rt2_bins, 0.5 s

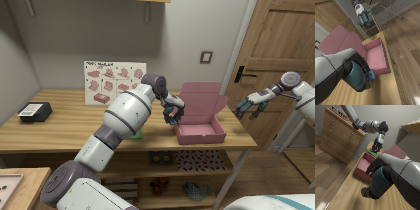R 717 -212 152, 0 17 -99, -1 99 17, 50, tips 21 23 153, 30 93 155, 6 93 155. L 718 188 130, 7 3 -100, -39 92 0, 30, tips 21 -32 153, 30 -82 155, 6 -83 154. Base. Camera 89 338 649, 82 -9 -56, -7 -100 6

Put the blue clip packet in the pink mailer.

0 128 128 128 128 128 128 148 128 128 128 128 128 128 128 128 128 142 35 128 130 123 84 223 128 128 128 128 128 128 128 128 128 128 128 128
